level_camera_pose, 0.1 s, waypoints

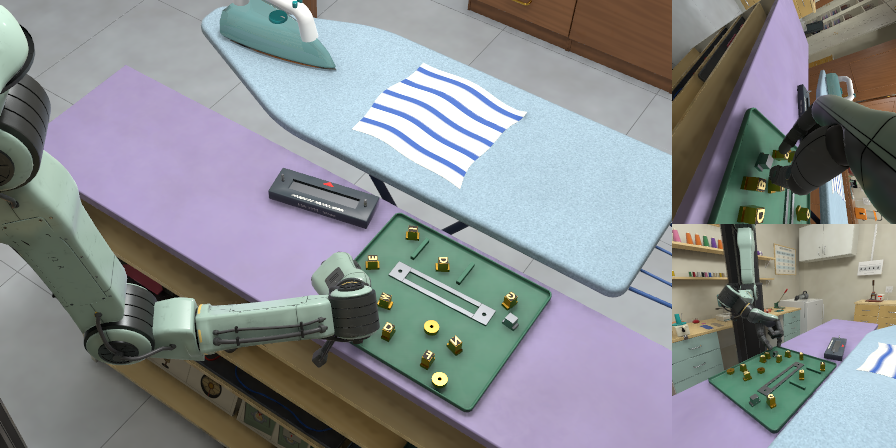R 26 1354 971, 40 86 33, -58 -4 82, 10, tips 19 36 149, 21 77 150, 8 53 89, -13 48 80. Camera 1408, -1 76 65, 100 1 0
R506839493540586533442496582010t500500500i500500500m500500500r500500500

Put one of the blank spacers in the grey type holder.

R507843493540586532443496582010t500500501m500499500
